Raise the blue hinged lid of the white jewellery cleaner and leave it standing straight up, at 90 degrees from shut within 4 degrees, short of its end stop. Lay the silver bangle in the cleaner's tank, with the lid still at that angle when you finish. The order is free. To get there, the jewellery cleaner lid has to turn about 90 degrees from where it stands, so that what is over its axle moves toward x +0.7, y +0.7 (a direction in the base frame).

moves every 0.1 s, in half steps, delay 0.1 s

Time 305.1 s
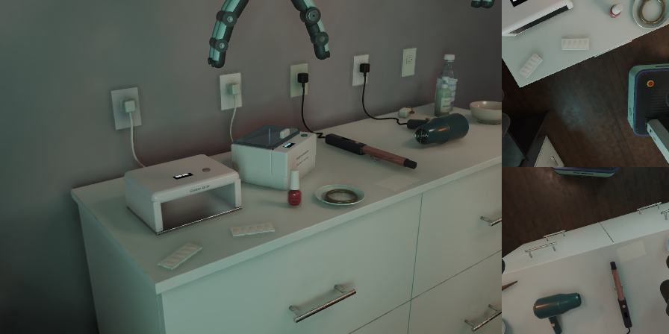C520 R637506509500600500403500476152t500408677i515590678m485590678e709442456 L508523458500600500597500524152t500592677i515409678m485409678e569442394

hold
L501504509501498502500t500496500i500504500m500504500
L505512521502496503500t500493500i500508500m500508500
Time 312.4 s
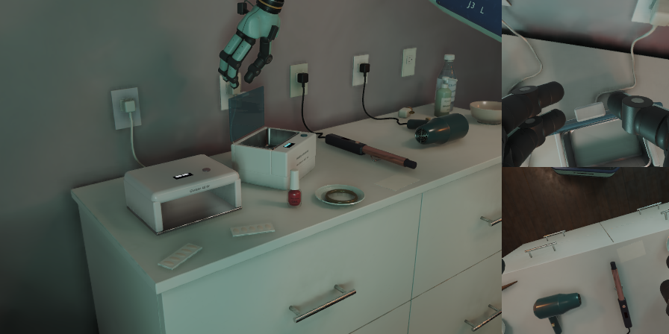C520 R637506509500600500403500476152t500408677i515590678m485590678e709442456 L496549551463590523567508574042t500533676i515469677m485468678e565489458

L553486460482496485500
L550494463481496484500i500499500
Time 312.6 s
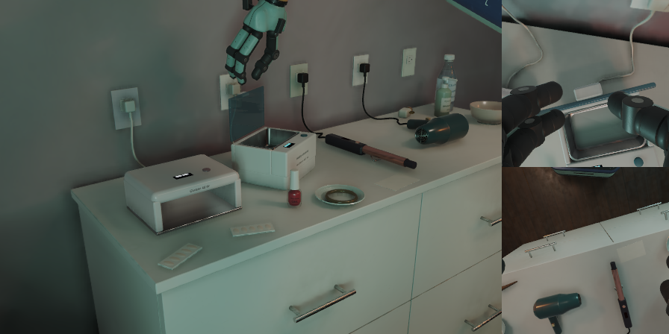C520 R637506509500600500403500476152t500408677i515590678m485590678e709442456 L501547547467593518566509575043t500533676i515468678m485468678e567485457

L541498471485498486500
L530498476489498491500
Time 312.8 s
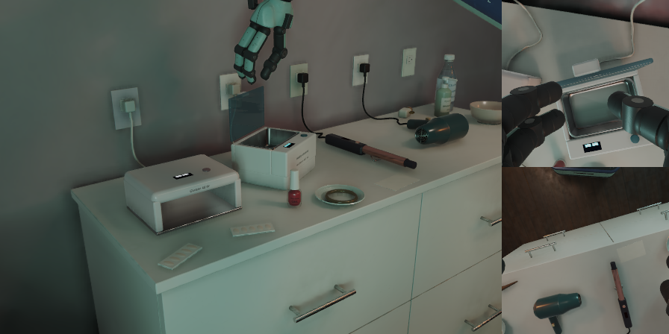C520 R637506509500600500403500477152t500408677i515590678m485590678e709442456 L506546544472595512566510575043t500533676i515468678m485468678e568484457

L517498486
hold
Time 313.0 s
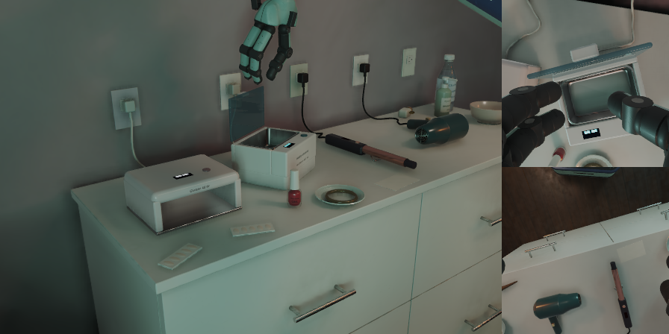C520 R637506509500600500403500476152t500408677i515590678m485590678e709442456 L509546541474596509565511575043t500533676i515468678m485468678e569483457

hold
hold
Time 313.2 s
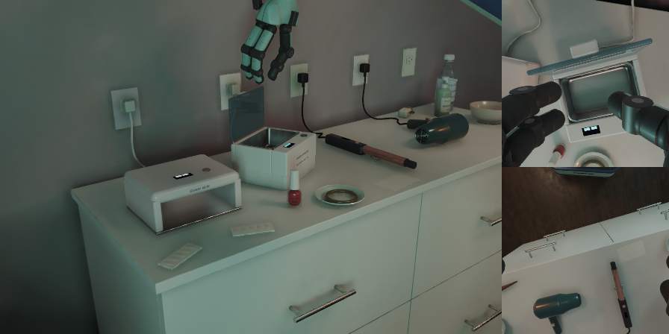C520 R637506509500600500403500476152t500408677i515590678m485590678e709442456 L509546541474596508565511575043t500533676i515468678m485468678e569482457

hold
Lt500503502i500497501m500497501
Lt500516505i500483504m500483504
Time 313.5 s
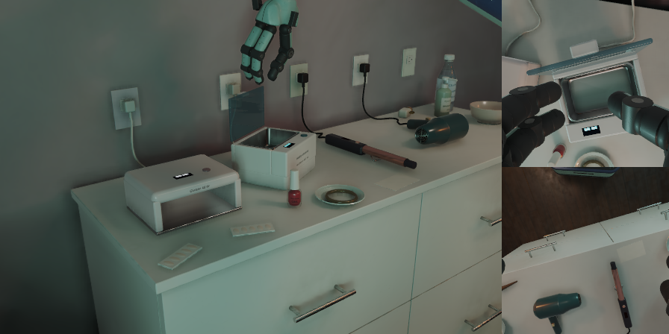C520 R637506509500600500403500476152t500408677i515590678m485590678e709442456 L509546541474596508565511575043t500533676i515468678m485468678e569483457

Lt500538505i500466504m500468504
Lt500548500i500451500m500453500
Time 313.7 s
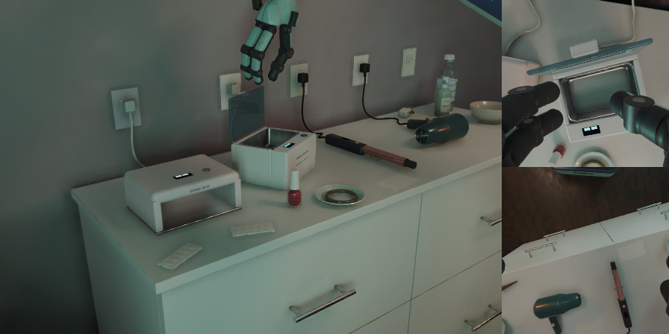C520 R637506509500600500403500476152t500408677i515590678m485590678e709442456 L509546541474596508565511575054t500539679i515462680m485462680e569483457

Lt500537496i500464497m500458496
Lt500520496i500478496m500474495
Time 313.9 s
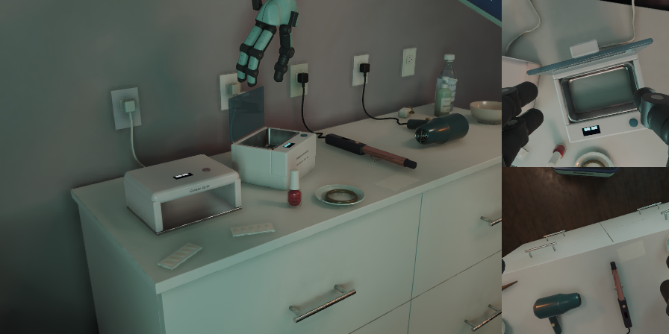C520 R637506509500600500403500476152t500408677i515590678m485590678e709442456 L509546541474596508565511575112t500570682i515434683m485435683e569483457

Lt500510497i500490497
Lt500507498
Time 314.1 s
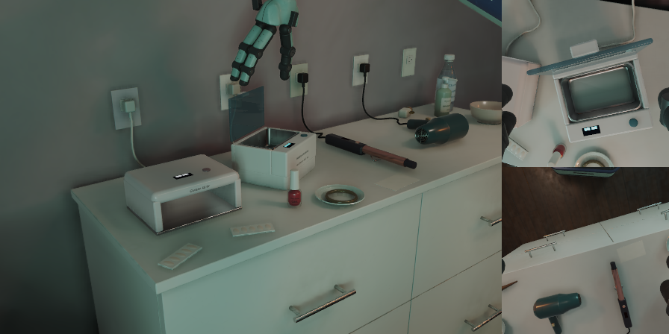C520 R637506509500600500403500476152t500408677i515590678m485590678e709442456 L509546541474596508565511575150t500587678i515416680m485413679e569483457

Li500497499
L504502495t500497500i500503500m500503500
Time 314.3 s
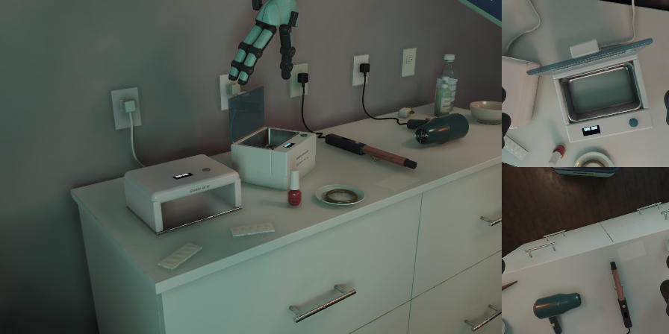C520 R637506509500600500403500476152t500408677i515590678m485590678e709442456 L509546541474596508565511575152t500592677i515411679m485410678e569483457

L508504487t500491500i500507500m500507500
L517508478499500498500t500489500i500510500m500510500
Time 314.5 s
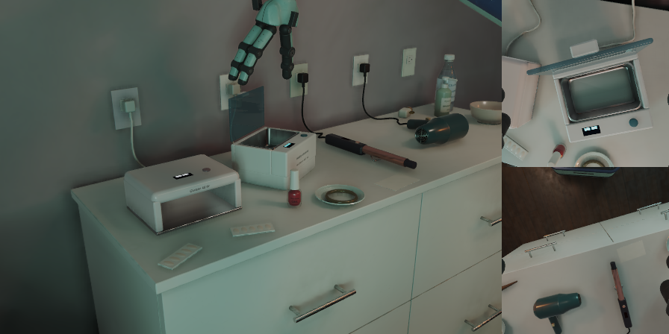C520 R637506509500600500403500476152t500408677i515590678m485590678e709442456 L509546541474596508565511575152t500592677i515411678m485411678e569482457

L522512469t500490499i500510499m500510499e496456463
L530518459498500497500t500491499i500510499m500510499e497450458
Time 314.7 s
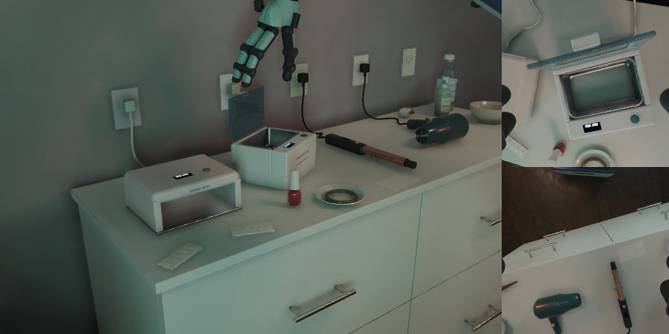C520 R637506509500600500403500476152t500408677i515590678m485590678e708442456 L511547539474596508565511575144t500584677i515418679m485417678e569478454

L533520450497500495500t500493500i500510500m500510500e500446456
L540522445495500496500t500494500i500510500m500510500e504448458
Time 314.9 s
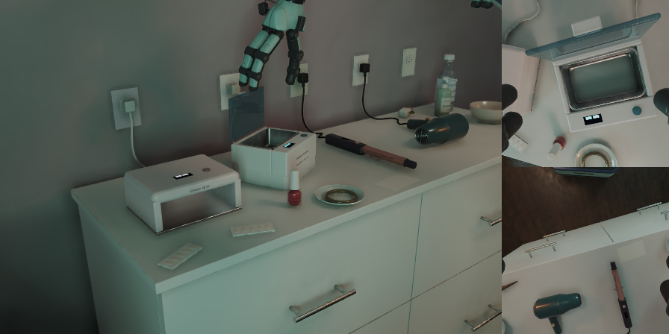C520 R637506509500600500403500477152t500408677i515590678m485590678e708443456 L514549535475597507565511575131t500578677i515425678m485424678e569473450

L543526440494498495500t500494500i500510500m500510500
L545528439493498493500t500493500i500511500m500511500
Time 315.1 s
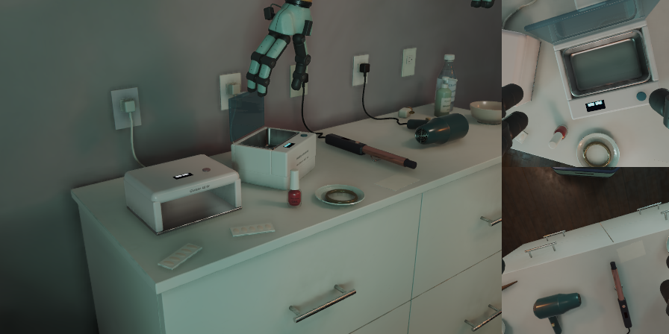C520 R637506509500600500403500476152t500408677i515590678m485590678e708442456 L516551530476597506566511575123t500575677i515429678m485429678e569467445

L542526438493498493500t500492500i500511500m500511500
L542526438493498493500t500492500i500511500m500511500
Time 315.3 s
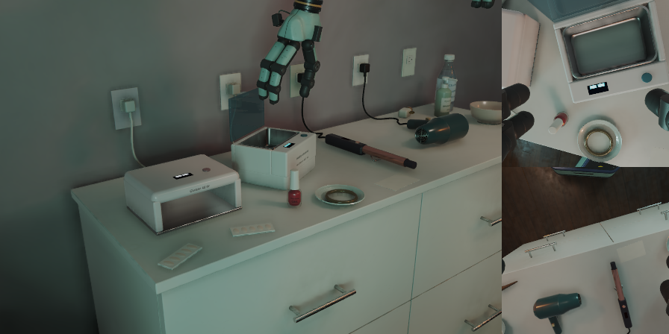C520 R637506509500600500403500476152t500408677i515590678m485590678e709442456 L522554523479598504565512575110t500570677i515438678m485437678e570463441

L544526437493498493500t500492500i500511500m500511500
L543530440493498493500t500492500i500511497m500511498
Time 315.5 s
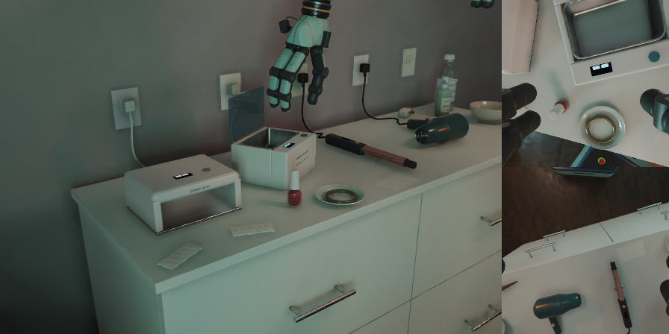C520 R637506509500600500403500476152t500408677i515590678m485590678e708442456 L527557516481598501565512575098t500565677i515445678m485444678e570459437

L542534441491498491500t500491499i500512491m500512492
L540540445491500491500t500491500i500511487m500512488
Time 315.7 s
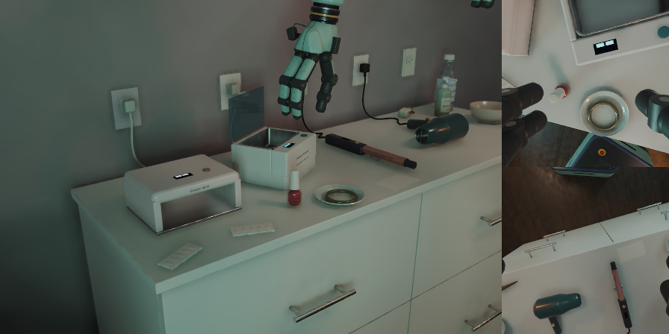C520 R637506509500600500403500476152t500408677i515590678m485590678e708442456 L531560510483598499565512575086t500560677i515452677m485451677e571456434

L536546447493500493500t500491500i500510486m500510485
L532554455494498495500t500490495i500509491m500509490
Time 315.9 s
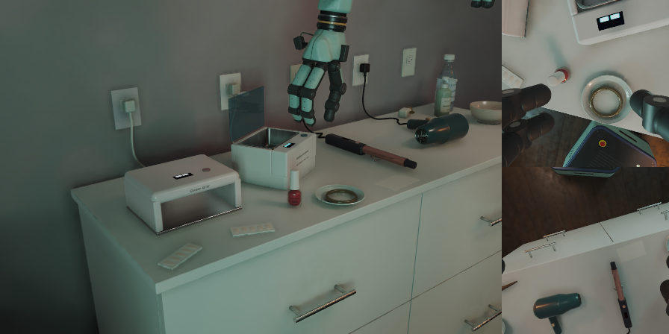C520 R637506509500600500403500476152t500408677i515590678m485590678e709442456 L536564504486599496565513575071t500554676i515461669m485460670e571455432

L530564462494498495500t500489490i500510496m500509495
L524572471494498495500t500489486i500510499m500510499
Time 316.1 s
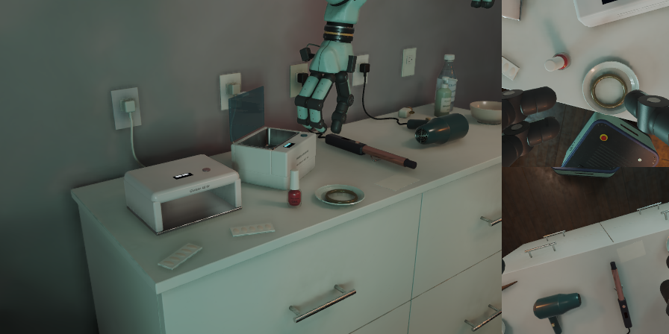C520 R637506508500600500403500476152t500408677i515590678m485590678e709442456 L539570499487599494565513575059t500548675i515466662m485466661e571454431

L517576478494500495500t500490487i500510499m500511499
L510574486t500491492i500510500m500511500
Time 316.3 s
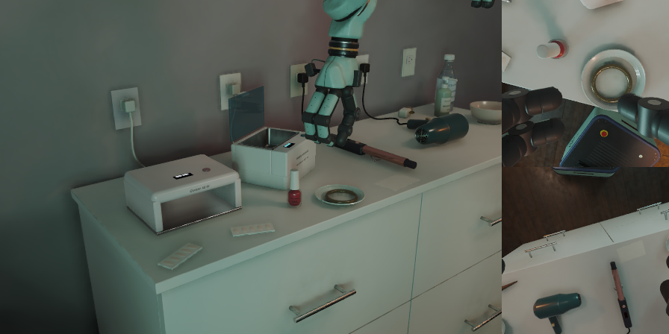C520 R637506509500600500403500476152t500408677i515590678m485590678e709442456 L542577495489599491565513575045t500540667i515473661m485472660e570456433

L506572491499500498500t500493497i500505500m500505500e483532524
L504564495t500494499i500505500m500505500
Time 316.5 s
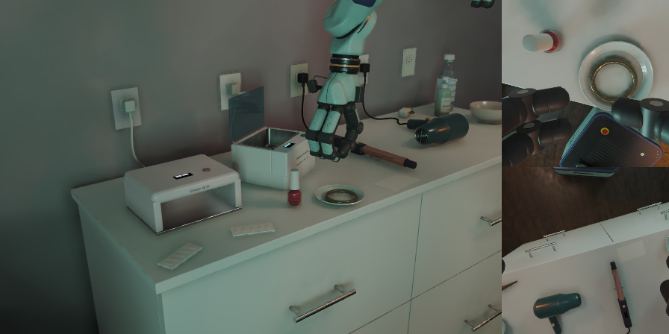C520 R637506509500600500403500476152t500408677i515590678m485590678e709442456 L543583494491599490565514575035t500535660i515477660m485477660e569459436

L503554498t500495500i500504500m500504500
L503540500t500494500
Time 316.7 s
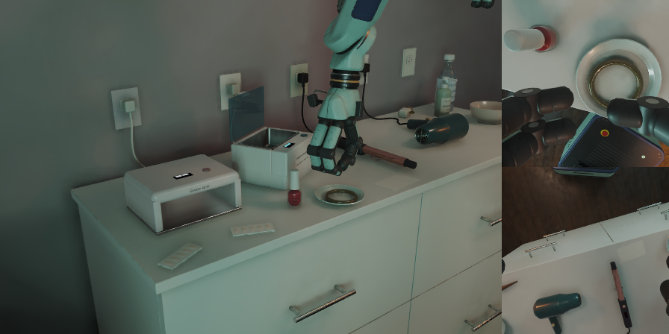C520 R637506509500600500403500477152t500408677i515590678m485590678e709442456 L544592493491599489565514575026t500530659i515481660m485481660e567462438

L503530500t500492500
L500518500
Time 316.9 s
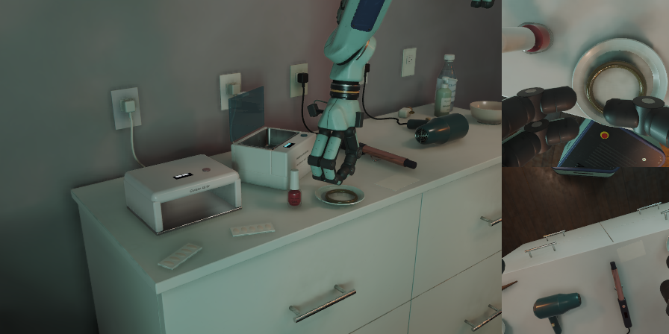C520 R637506509500600500403500476152t500408677i515590678m485590678e709442456 L544597493491599489565514575020t500527659i515484660m485484660e567465440

Lt500495500
L500502500t500495500
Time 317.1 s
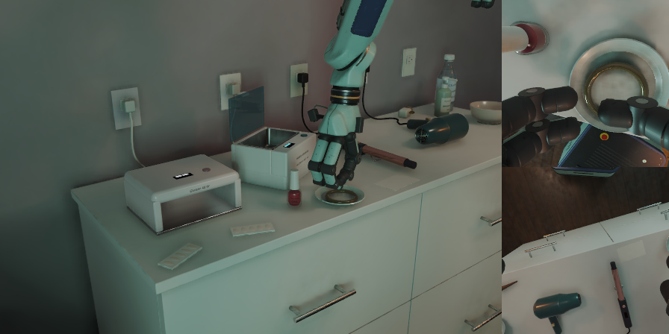C520 R637506509500600500403500476152t500408677i515590678m485590678e709442456 L544599493491599490565514575015t500522659i515484660m485484660e567466441

Lt500499499i500502499m500502499
Lt500499500i500501500m500501500
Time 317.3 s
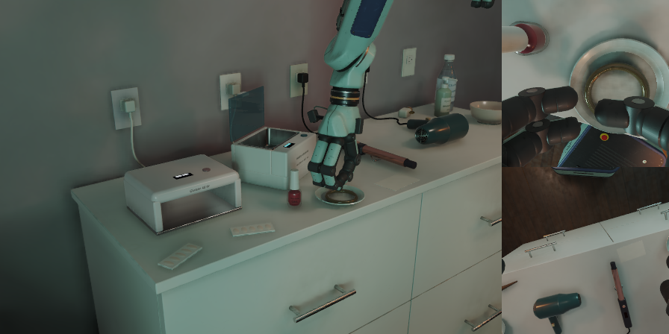C520 R637506509500600500403500476152t500408677i515590678m485590678e709442456 L544600493491599490565514575012t500519659i515484660m485484660e567466441

L500500500t500499500
L500512500i500499500m500499500
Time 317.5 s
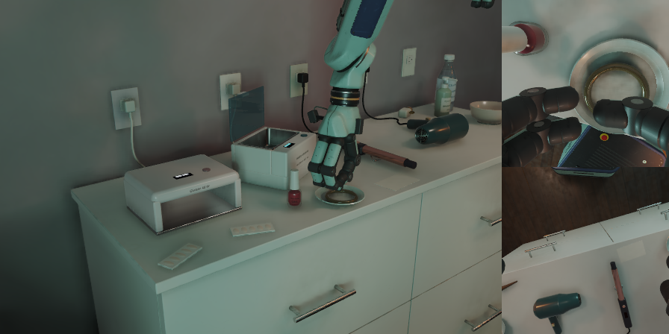C520 R637506509500600500403500476152t500408677i515590678m485590678e709442456 L544600493491599490565514575010t500519658i515485660m485485660e567466442

L500524500
L498530501500498500500t500499500
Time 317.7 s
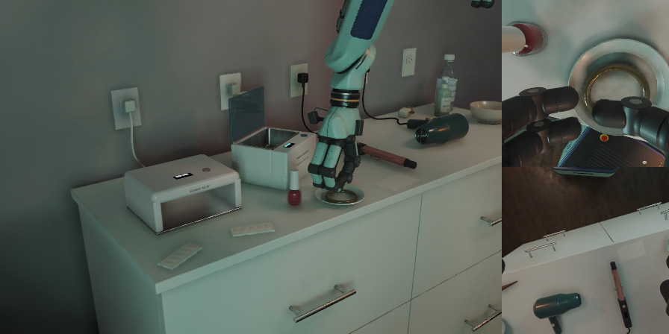C520 R637506508500600500403500476152t500408677i515590678m485590678e709442456 L544600493491599490565514575010t500518659i515485660m485485660e567466442

L498526501
L500520500
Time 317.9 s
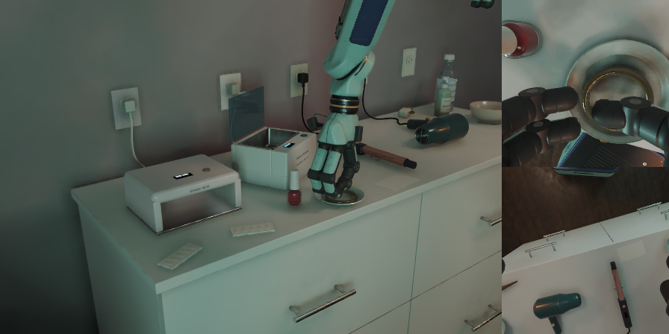C520 R637506509500600500403500476152t500408677i515590678m485590678e709442456 L544604493491599490565514575010t500517659i515485660m485485660e566468444

L501516502
L502510503
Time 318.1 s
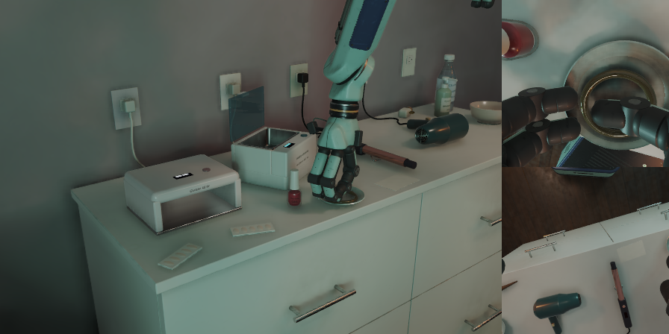C520 R637506509500600500403500476152t500408677i515590678m485590678e709442456 L544606493491599490564514575010t500517659i515484660m485485660e566470445

L506508505
L509508509m500500501
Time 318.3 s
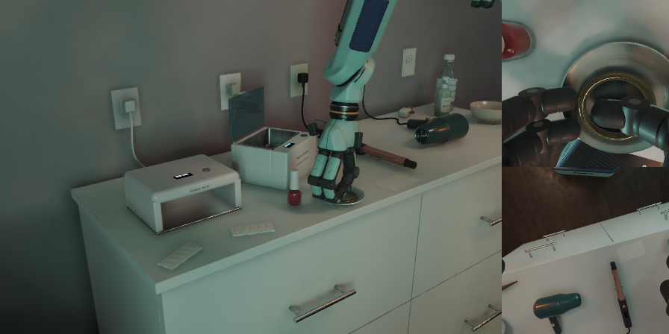C520 R637506509500600500403500476152t500408677i515590678m485590678e709442456 L544607494491599490564514575009t500517659i515485660m485485659e566470445

L509508509
L506508505
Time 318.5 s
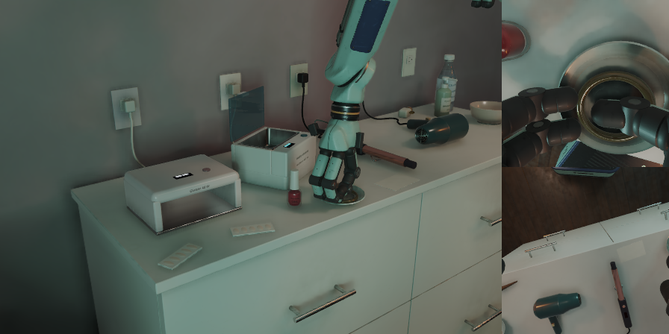C520 R637506508500600500403500476152t500408677i515590678m485590678e709442456 L545608495491599490564514575009t500517659i515485660m485485659e566471446

Lm500499502
Lm500499503
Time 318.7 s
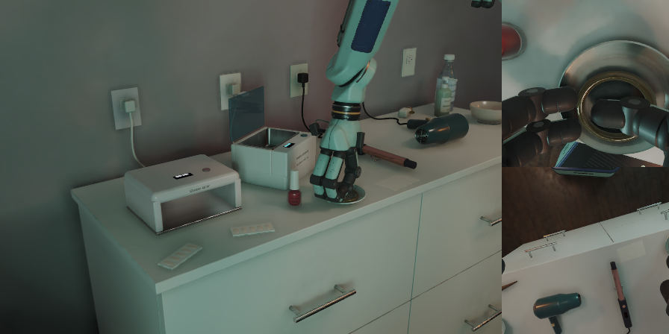C520 R637506508500600500403500476152t500408677i515590678m485590678e709442456 L545608495491599490564514575009t500517659i515485660m485486658e567471447

hold
Li500500501
L500504500m500498504
L500498500
